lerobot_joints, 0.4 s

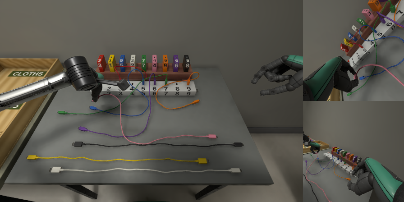R joints 74 103 -76 116 145 -39 -30, 422 -308 235, 3 58 -81, 91 33 27, 13, tips 15 27 124, 15 66 125, 6 44 74, -10 41 66, -21 39 59. L joints 62 53 -69 119 31 -89 56, 492 209 113, -1 29 -96, -100 -3 0, 5, tips 14 -33 124, 16 -61 126, 7 -45 63, -10 -43 56, -22 -42 51. Torso joints 269. Base. Head 0 44. Camera 124 0 519, 65 0 -76, 0 -100 0
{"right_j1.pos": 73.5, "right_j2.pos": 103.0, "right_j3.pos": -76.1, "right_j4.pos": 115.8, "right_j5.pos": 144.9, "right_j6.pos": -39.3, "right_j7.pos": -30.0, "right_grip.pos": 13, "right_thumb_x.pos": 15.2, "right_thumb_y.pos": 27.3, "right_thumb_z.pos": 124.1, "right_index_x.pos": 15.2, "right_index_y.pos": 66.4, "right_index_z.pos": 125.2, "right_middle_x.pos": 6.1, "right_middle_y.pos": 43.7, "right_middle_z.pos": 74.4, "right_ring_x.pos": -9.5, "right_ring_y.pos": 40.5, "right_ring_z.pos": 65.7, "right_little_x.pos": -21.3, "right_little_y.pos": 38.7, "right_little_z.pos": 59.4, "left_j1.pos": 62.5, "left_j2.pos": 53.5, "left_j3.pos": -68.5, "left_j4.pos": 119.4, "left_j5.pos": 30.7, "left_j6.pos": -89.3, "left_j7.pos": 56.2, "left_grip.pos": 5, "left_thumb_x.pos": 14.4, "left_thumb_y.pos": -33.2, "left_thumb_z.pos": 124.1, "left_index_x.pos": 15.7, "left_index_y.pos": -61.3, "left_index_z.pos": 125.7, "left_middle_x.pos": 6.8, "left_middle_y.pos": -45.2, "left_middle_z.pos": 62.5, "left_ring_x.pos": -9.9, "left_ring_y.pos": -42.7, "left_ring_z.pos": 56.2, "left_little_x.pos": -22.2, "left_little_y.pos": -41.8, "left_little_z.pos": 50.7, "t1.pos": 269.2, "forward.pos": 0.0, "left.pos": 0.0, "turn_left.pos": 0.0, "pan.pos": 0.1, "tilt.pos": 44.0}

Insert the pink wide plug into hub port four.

{"right_j1.pos": 73.6, "right_j2.pos": 103.0, "right_j3.pos": -76.2, "right_j4.pos": 115.8, "right_j5.pos": 144.9, "right_j6.pos": -39.3, "right_j7.pos": -30.0, "right_grip.pos": 13, "right_thumb_x.pos": 15.2, "right_thumb_y.pos": 26.9, "right_thumb_z.pos": 124.1, "right_index_x.pos": 14.7, "right_index_y.pos": 67.0, "right_index_z.pos": 125.3, "right_middle_x.pos": 6.0, "right_middle_y.pos": 43.8, "right_middle_z.pos": 74.2, "right_ring_x.pos": -9.6, "right_ring_y.pos": 40.5, "right_ring_z.pos": 65.4, "right_little_x.pos": -20.9, "right_little_y.pos": 39.0, "right_little_z.pos": 60.0, "left_j1.pos": 63.9, "left_j2.pos": 43.8, "left_j3.pos": -63.3, "left_j4.pos": 106.6, "left_j5.pos": 38.9, "left_j6.pos": -78.5, "left_j7.pos": 58.1, "left_grip.pos": 0, "left_thumb_x.pos": 16.7, "left_thumb_y.pos": -52.5, "left_thumb_z.pos": 117.5, "left_index_x.pos": 18.9, "left_index_y.pos": -41.6, "left_index_z.pos": 118.1, "left_middle_x.pos": 6.7, "left_middle_y.pos": -45.2, "left_middle_z.pos": 62.8, "left_ring_x.pos": -10.0, "left_ring_y.pos": -42.8, "left_ring_z.pos": 56.1, "left_little_x.pos": -21.8, "left_little_y.pos": -41.8, "left_little_z.pos": 50.9, "t1.pos": 269.1, "forward.pos": -0.2, "left.pos": 0.1, "turn_left.pos": 0.0, "pan.pos": 0.1, "tilt.pos": 43.9}
